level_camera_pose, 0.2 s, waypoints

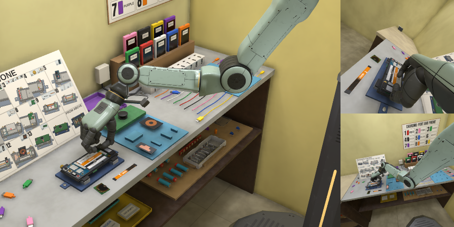R -223 829 1115, -11 99 -11, -68 -16 -71, 10, tips 23 36 129, 24 78 130, 8 52 90, -14 49 80. Camera 874, 1 52 85, 100 -1 0
R444707529489599489432484429010t500500500i500500500m500500500r500500500

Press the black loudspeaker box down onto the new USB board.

R444710529489599489432484428011m500500499
